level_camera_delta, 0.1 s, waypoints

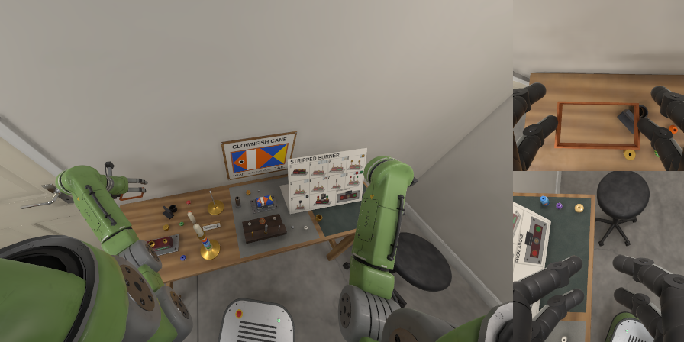R 436 529 302, 49 86 14, 28 -1 -96, 28, tips 18 -23 147, 18 22 146, -18 23 146, -18 -23 146. L -547 606 437, -12 86 50, 97 1 22, 100, tips 18 58 147, 18 -58 147, -18 -49 148, -18 49 148. Base. Camera 830, 0 75 67, 100 0 0

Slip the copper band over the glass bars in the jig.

R499500500500501500501t500499500i500500500m500500500r500500500 L535499505499502498499t500499500i500500500m500515500r500485500 B500500500
